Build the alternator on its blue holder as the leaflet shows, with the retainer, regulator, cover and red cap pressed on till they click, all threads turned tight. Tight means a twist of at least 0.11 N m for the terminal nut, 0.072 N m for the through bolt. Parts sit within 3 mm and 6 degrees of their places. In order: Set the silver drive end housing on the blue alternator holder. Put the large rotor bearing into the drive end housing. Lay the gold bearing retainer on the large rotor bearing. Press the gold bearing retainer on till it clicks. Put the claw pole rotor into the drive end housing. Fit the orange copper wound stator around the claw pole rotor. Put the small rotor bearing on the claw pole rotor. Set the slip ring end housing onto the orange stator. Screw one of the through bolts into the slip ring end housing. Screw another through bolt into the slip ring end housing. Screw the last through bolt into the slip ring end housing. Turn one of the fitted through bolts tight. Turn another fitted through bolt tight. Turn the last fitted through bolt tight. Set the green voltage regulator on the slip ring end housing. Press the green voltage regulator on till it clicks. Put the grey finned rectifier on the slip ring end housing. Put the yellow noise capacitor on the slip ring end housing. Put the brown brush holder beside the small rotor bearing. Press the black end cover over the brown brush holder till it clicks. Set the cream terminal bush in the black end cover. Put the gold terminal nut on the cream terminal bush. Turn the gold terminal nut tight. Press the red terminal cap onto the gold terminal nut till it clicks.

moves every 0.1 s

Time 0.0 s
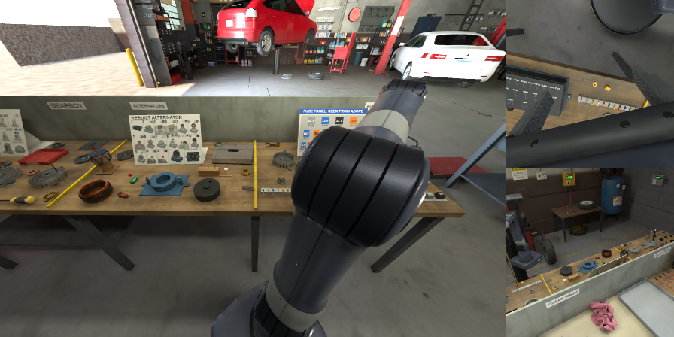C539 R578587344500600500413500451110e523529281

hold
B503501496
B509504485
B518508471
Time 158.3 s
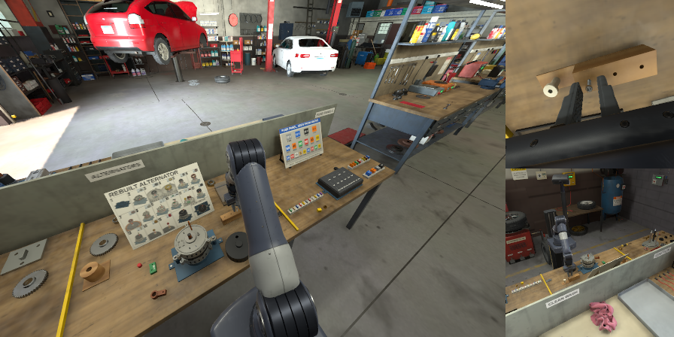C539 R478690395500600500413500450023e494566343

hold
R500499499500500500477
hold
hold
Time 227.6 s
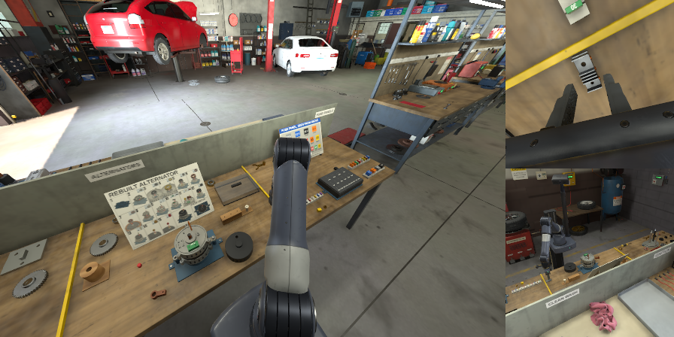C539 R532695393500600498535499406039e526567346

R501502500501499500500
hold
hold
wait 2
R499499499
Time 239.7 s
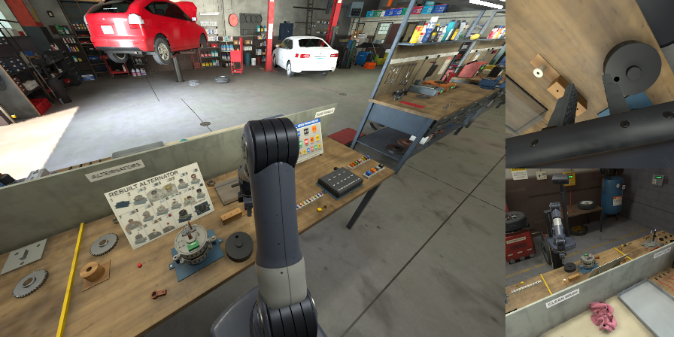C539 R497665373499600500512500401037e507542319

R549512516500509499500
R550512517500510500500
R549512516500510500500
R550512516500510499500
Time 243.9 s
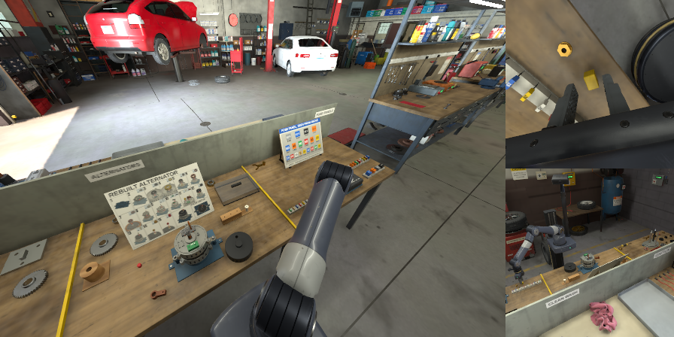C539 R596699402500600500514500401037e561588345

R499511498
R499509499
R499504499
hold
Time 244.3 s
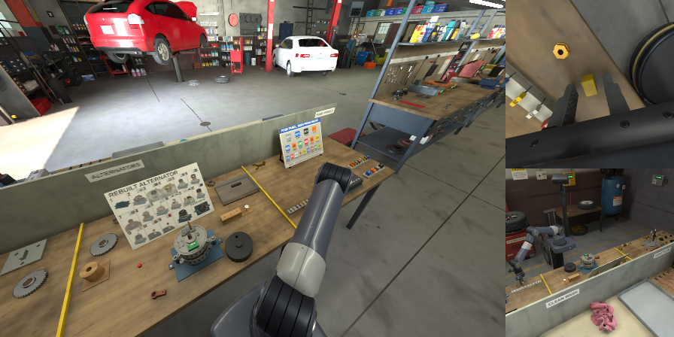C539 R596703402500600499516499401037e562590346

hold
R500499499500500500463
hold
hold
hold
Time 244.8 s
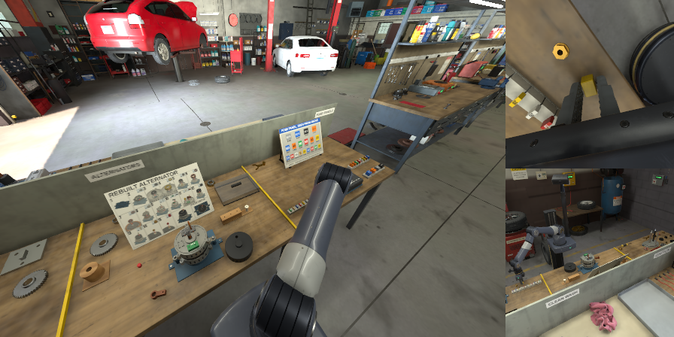C539 R596703402500600499516499401018e562590346

hold
hold
hold
hold
R499483499
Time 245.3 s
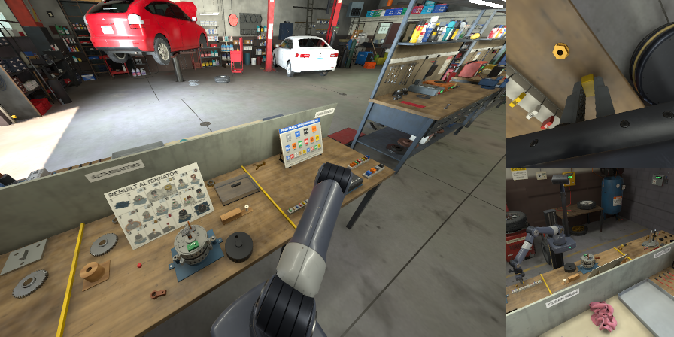C539 R596702401499600499516499401015e562590346

R496467498500502500500
R484463493500504500500
R469468487500505500500
R458476483500506500500
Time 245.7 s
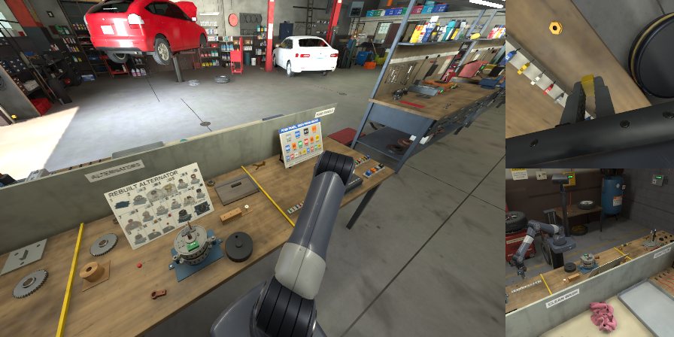C539 R586687398500600500509500400015e556576342

R453485482500507500500
R451489481500508500500
R450489480500509501500
R450489480499509501500
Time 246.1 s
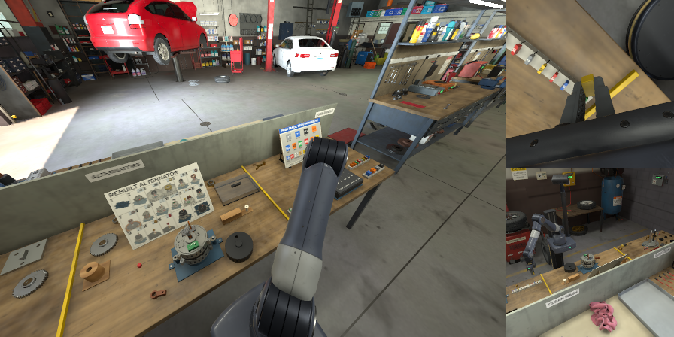C539 R565683390500600500497500400015e545563338

R451489480499509501500
R451489480500509500500
R451489480500510500500
R450489480500511501500
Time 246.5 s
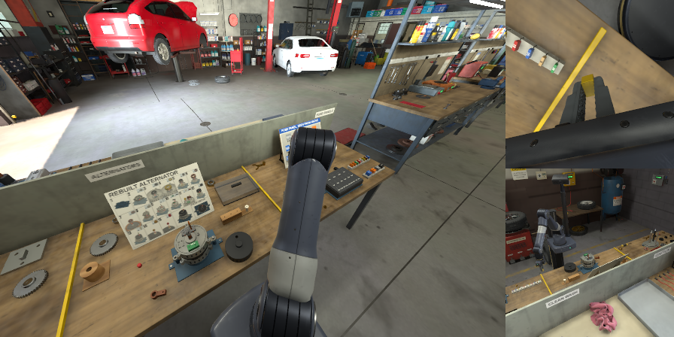C539 R544678382500600500482500402015e533553333

R450490481500511501500
R451490481500511500500
R452489481500511500500
R451489481500511501500
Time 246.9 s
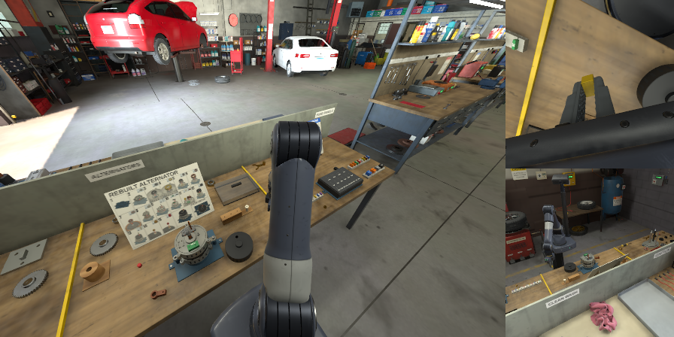C539 R522673374501600500466500406015e521546326

R451490481500511501500
R451489480500512501500
R451489480500512501500
R451489481499511501500
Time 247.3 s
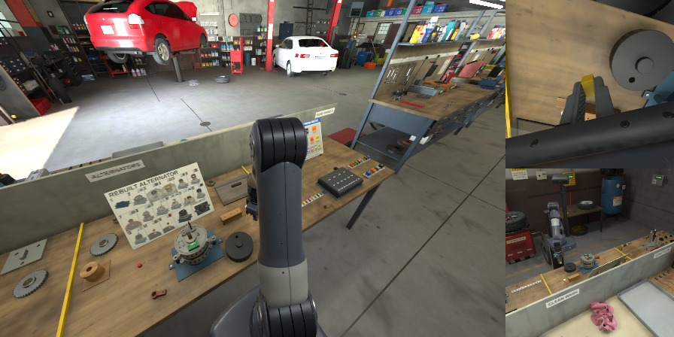C539 R501669365500600500449500414015e510541319

R451490481499511500500
R451490481500511500500
R451489481500511501500
R451489481500511501500
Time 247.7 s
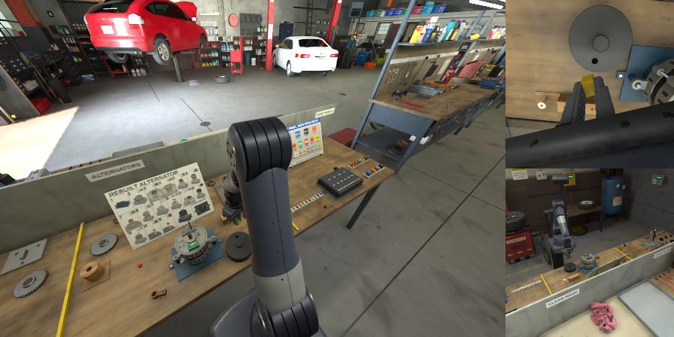C539 R479665357501600500436501423015e501539312

R451489481500511501500
R450489481500510501500
R451489482499510501500
R451489481499509501500
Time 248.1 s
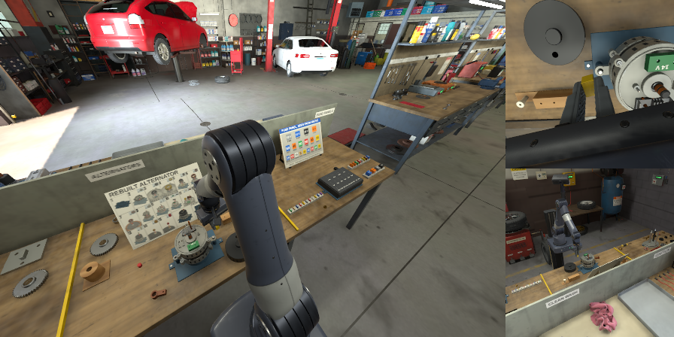C539 R458660349501600500425500434015e493538306

R451490482500509501500
R451491481500508500500
R451494481500508500500
R450499481500507501500
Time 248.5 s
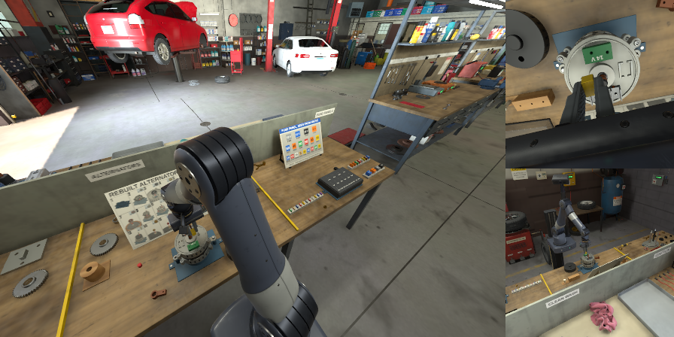C539 R436657341501600501417501444015e484540302

R454505482500506501500
R469515488499505501500
R486523495499504501500
R496519499
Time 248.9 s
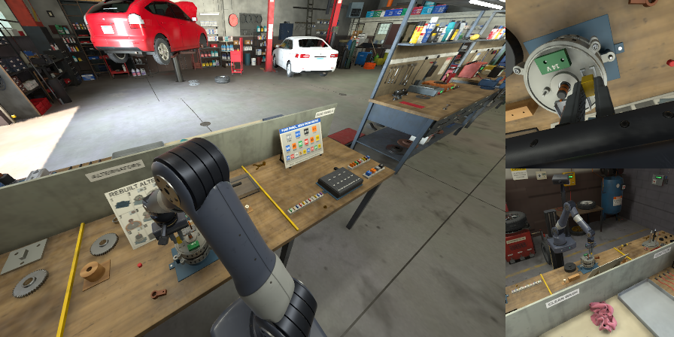C539 R425664337501600499413500450015e474545303

R499510500
R501503500
hold
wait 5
R502500500
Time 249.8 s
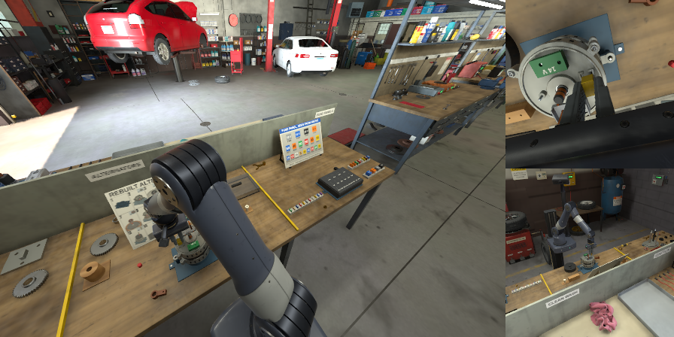C539 R424666337500600500413500450015e473546304

R503500500
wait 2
R501499500
hold
R501500500
R501502500
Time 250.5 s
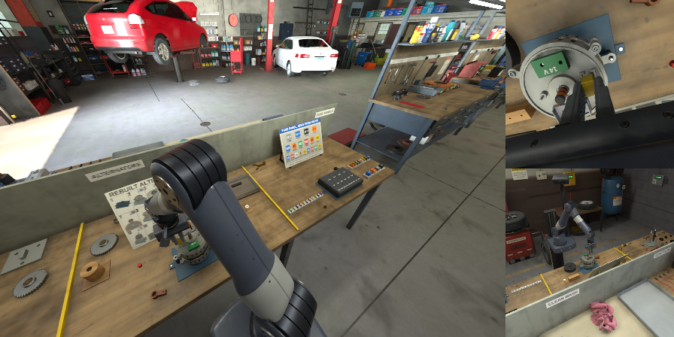C539 R425666337500600500413500450015e473546304

R502504500
R502505500501501500500
R501505500
R501499500500500500500
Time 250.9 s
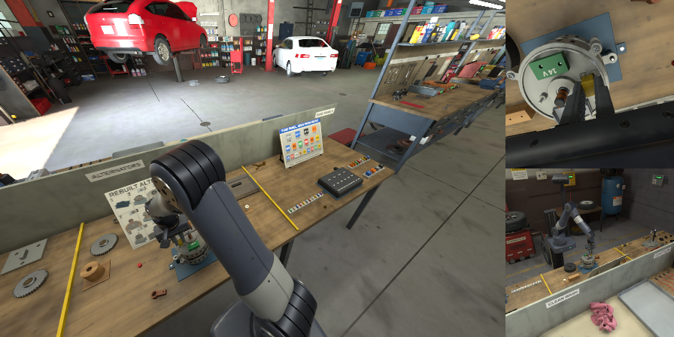C539 R425668337501600501413501451015e472547304

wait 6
R501500499
R501501499
R501502500
hold
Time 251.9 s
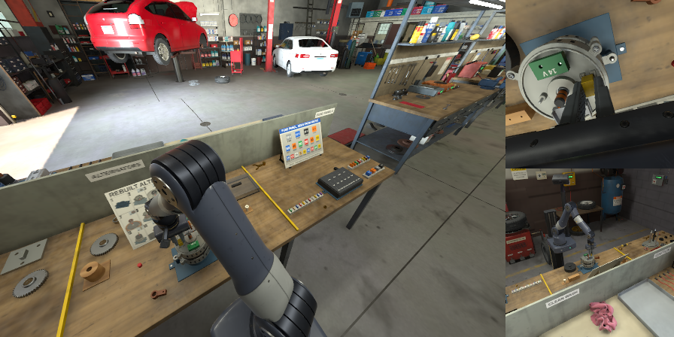C539 R425667337501600500413501451015e472547304

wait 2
R501502499
hold
R501502500
R500501500
R500502501
R501502501
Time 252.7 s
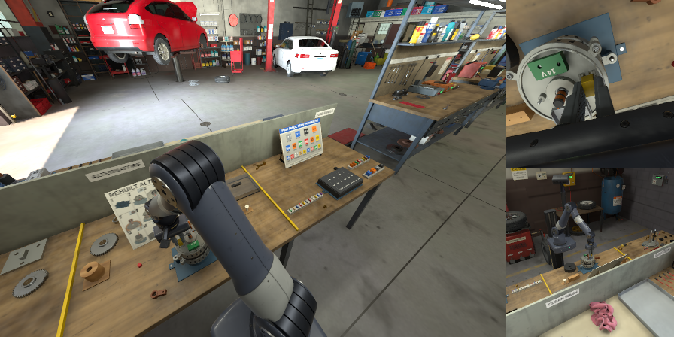C539 R425668337501600500413501451015e472547305

R502500500
hold
R501500500
R501501500
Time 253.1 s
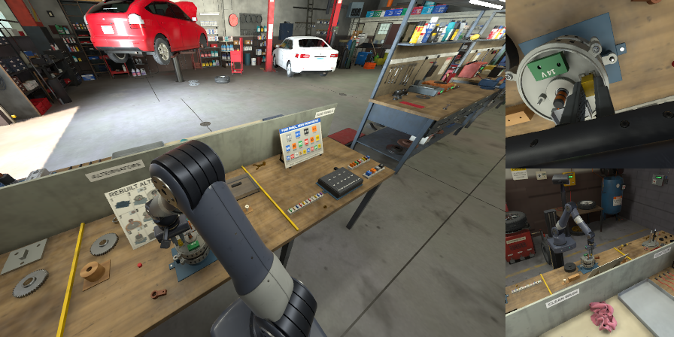C539 R425668337500600500413500451015e472547305

R501502500
R501502500
R501502500
R501503500
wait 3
R502502500
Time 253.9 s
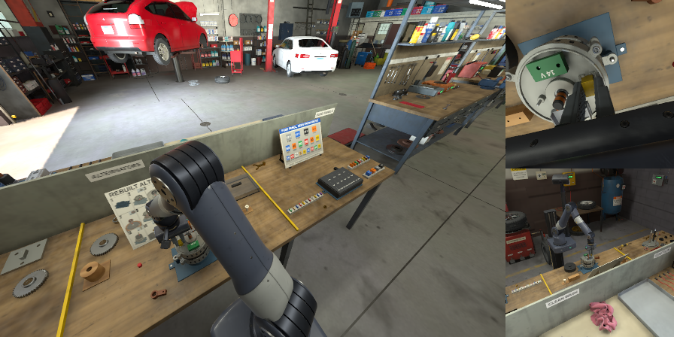C539 R425669337500600500413500451015e471547305

R502502499499500500500
hold
R501499500500500500500
hold
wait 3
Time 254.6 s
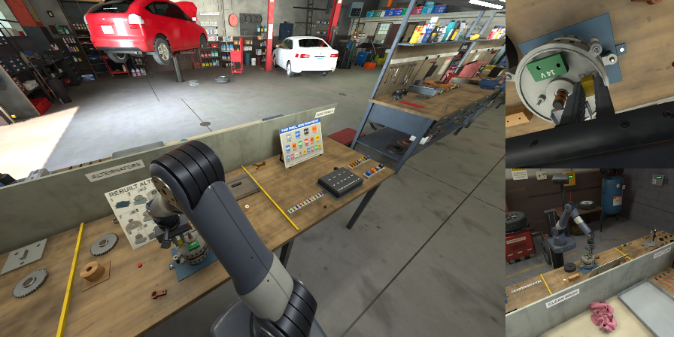C539 R425669337500600500413500450015e472547305

R501500500500500500510
hold
hold
hold
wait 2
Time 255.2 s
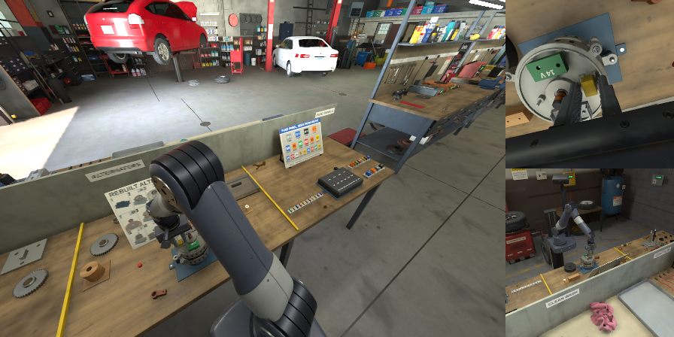C539 R425669337500600500413500450025e471547305

R500484498500499500500
R497472492500495500505
R489477475501485500500
R481494458500475500500
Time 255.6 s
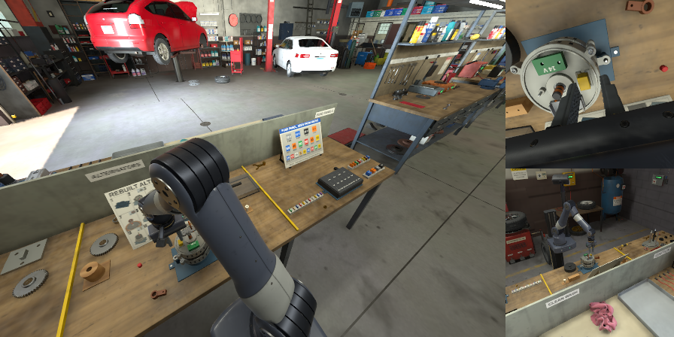C539 R422661332500600500419500441030e474544300

R478510453500467500500
R480523457500462500500
R484535464499460500500
R487544470499460500500
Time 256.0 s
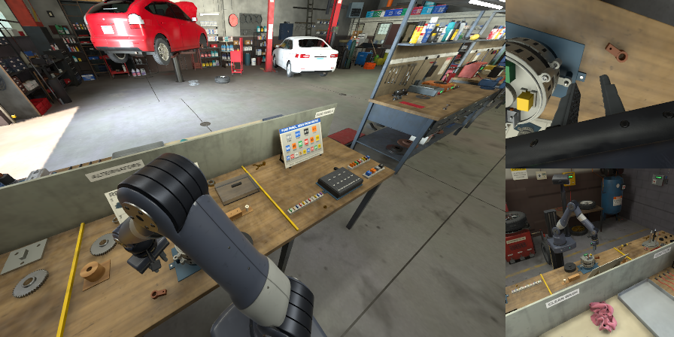C539 R413670314500600500461500408030e465548294

R488549473500462500500
R489548475500465500500
R492541483499474501500
R497530492499484501500
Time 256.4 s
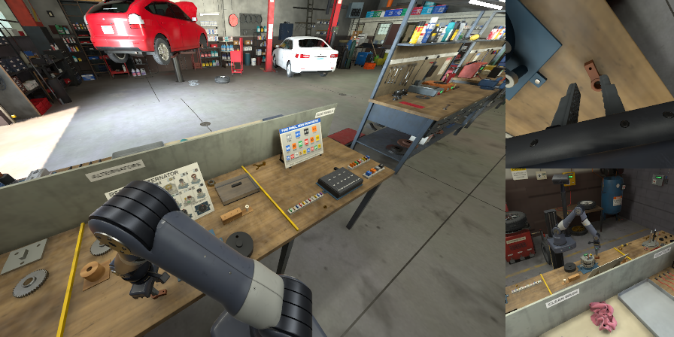C539 R408691304501600500511500401030e451560292

R500518496500492500500
R500509498500496500500
R500503500
hold
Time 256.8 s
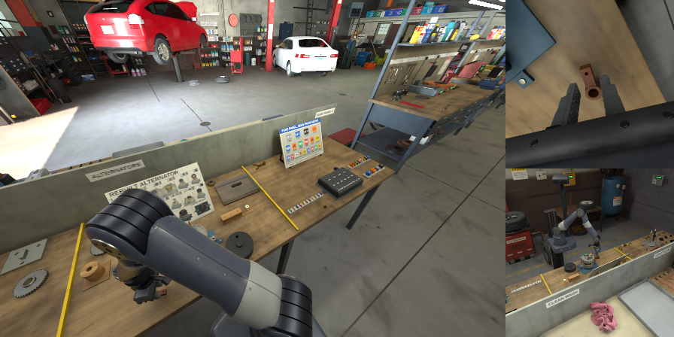C539 R408696303501600500520500402030e447564292

hold
R502508501500499500500
R502517501500498500500
R502517501
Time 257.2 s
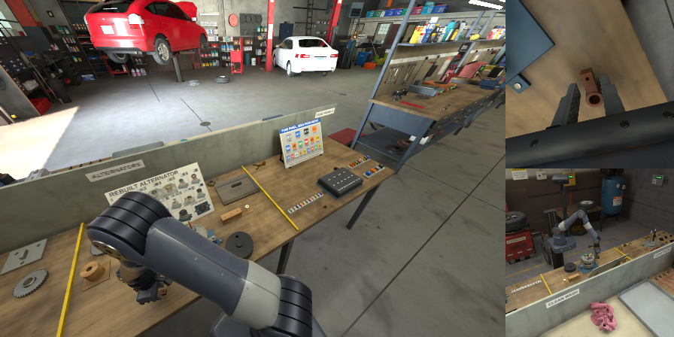C539 R408701303501600500521499402030e446566293

R501511501
R501506500
R501503500
hold
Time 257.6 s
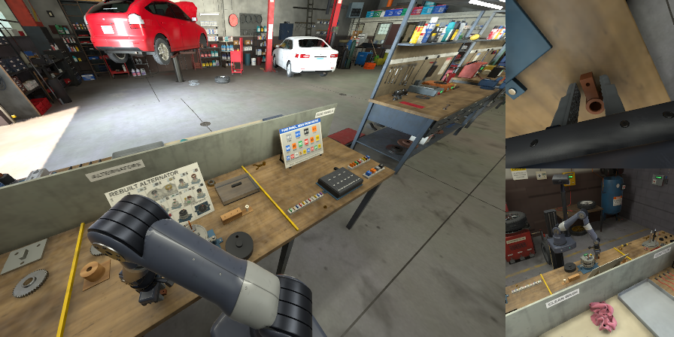C539 R408704303501600500521500402030e444569294

hold
R501499500500500501470
hold
hold
hold
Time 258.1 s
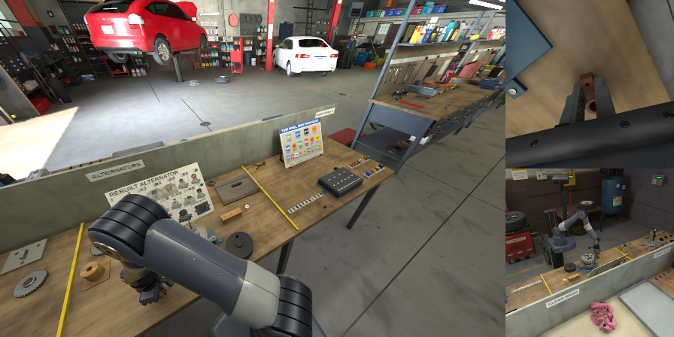C539 R408704303500600500521500402015e444569294

hold
hold
R501485500
R502469501500499500500
R505458504500498500500
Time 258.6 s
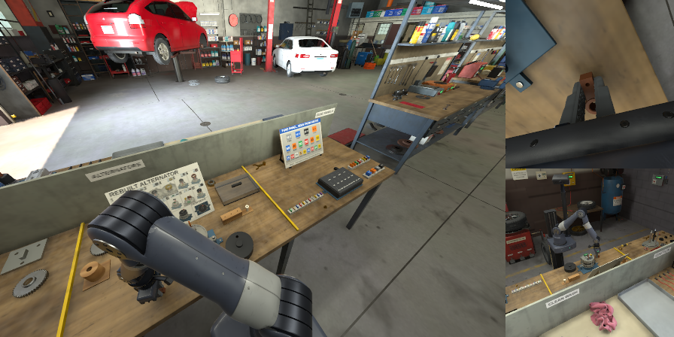C539 R408697304500600500522500402015e447564293

R508454509500497500500
R512454516500496500500
R515456521500495500500
R517459522500494500500
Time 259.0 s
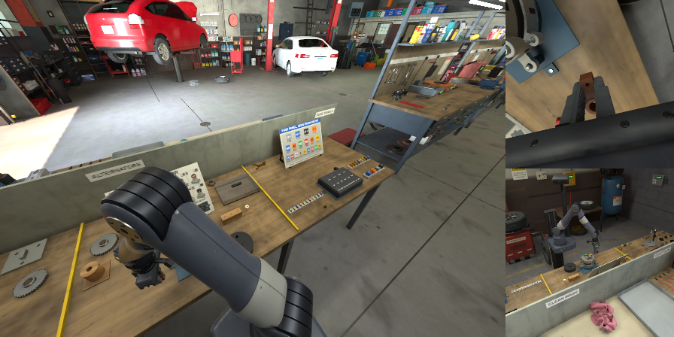C539 R413678310499600500528500404015e460551294

R518459523500494500500
R519462526500494499500
R522465530500494499500
R525472534501494500500
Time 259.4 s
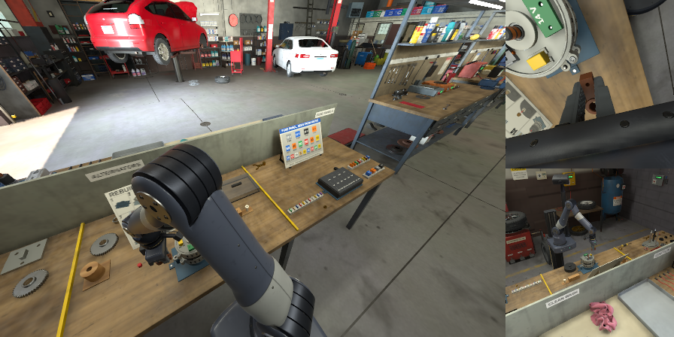C539 R421661321500600499537499407015e474542295

R527479536501494500500
R528481538500494500500
R528483538500494500500
R527490536501495499500
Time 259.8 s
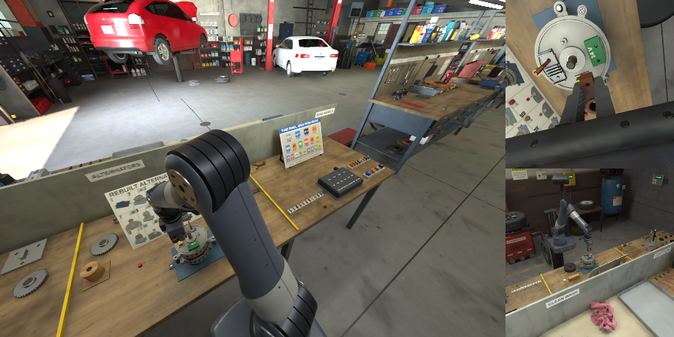C539 R432653337499600499545500411015e484539299

R524500532501496499500
R515513520500497500500
R505521507500498500500
R501518500
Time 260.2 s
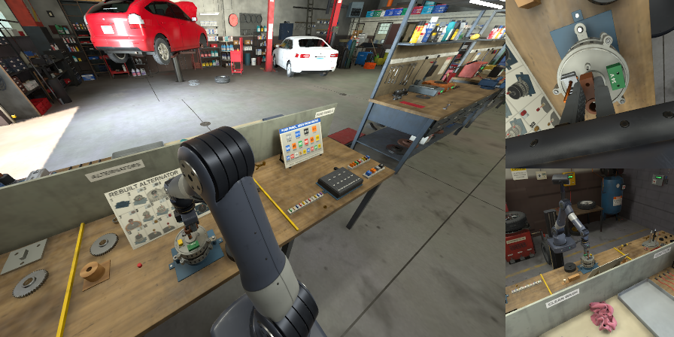C539 R439657346500600499549499413015e484541304

R501509499
R501503500
hold
hold
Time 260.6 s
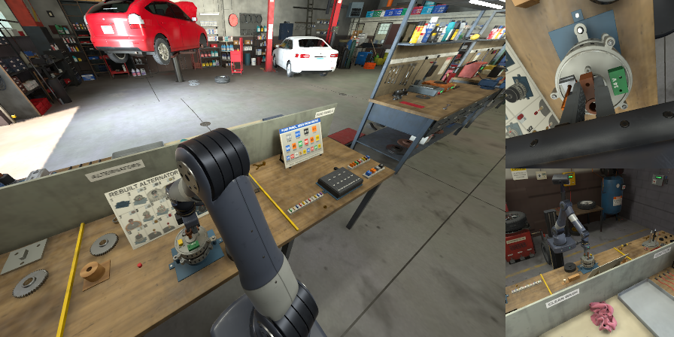C539 R439660346500600500549500413015e483542305

R501499499
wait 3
R501500500
R500502500500499500500
R500504500
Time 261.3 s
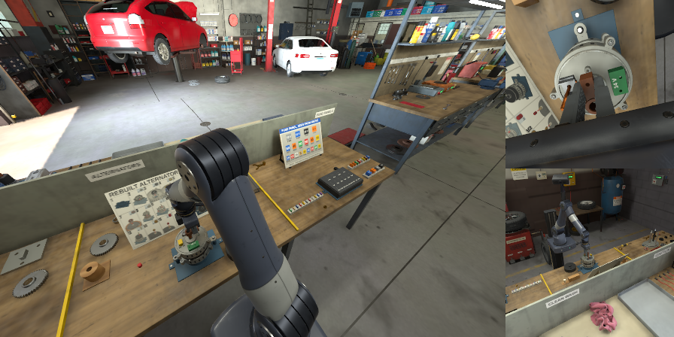C539 R439661346500600499550500413015e482542306

R501505500
R501505500
R501505500
R501505500
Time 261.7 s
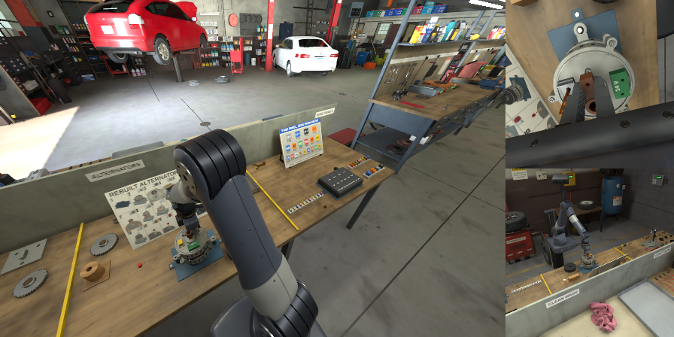C539 R439663346500600500550500413015e481543307

R501505500
R501505500
R501505500
R501505500
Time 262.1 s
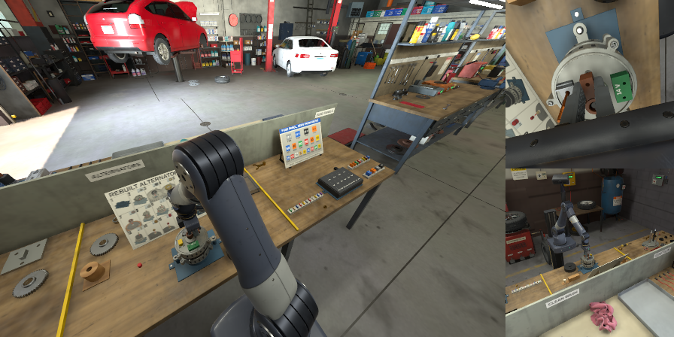C539 R439666346500600499550500413015e480544308

R501505500
R501505500
R501505499
hold
